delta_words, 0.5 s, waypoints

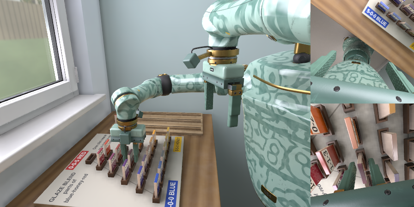R -104 412 671, 0 100 1, 99 0 -16, 28. L 149 191 503, 0 100 0, -20 0 98, 110. Base. Camera 466, -1 31 95, 100 4 0

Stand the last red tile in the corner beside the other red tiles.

R left 1 up 43 away 8 ccw 3 L right 0 B500500500
